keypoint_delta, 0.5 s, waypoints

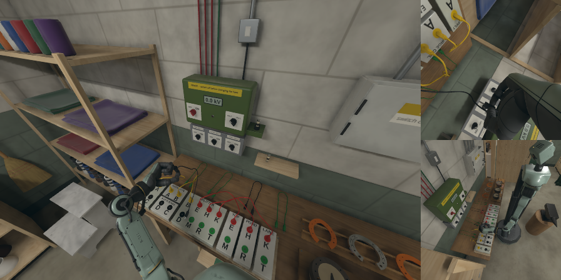R -148 542 439, 92 17 35, -35 0 94, 0, tips 22 46 129, 24 70 132, 8 54 76, -13 52 68. Base. Head -62 38. Camera 839, 0 62 79, 100 0 0

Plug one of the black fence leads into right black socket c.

R466594462480496553466496555t504527482i506472479m500500500r500500500 B500500500
